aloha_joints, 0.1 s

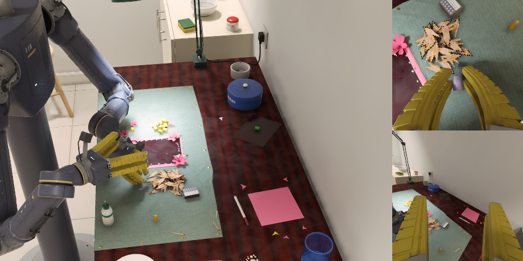R joints 2 24 30 135 -114 87 -60, 456 -285 373, 65 76 -7, 76 -64 10, 110. L joints 28 12 -75 119 48 -127 -68, 407 -52 30, 49 -9 -87, -19 -98 0, 20. Camera 770 -1362 1324, -10 77 -63, 99 12 -1
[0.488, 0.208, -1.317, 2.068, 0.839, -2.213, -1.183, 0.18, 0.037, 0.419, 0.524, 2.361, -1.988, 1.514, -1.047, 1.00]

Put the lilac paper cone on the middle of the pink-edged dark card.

[0.480, 0.190, -1.279, 2.102, 0.894, -2.302, -1.163, 0.13, 0.037, 0.419, 0.524, 2.361, -1.988, 1.514, -1.047, 1.00]
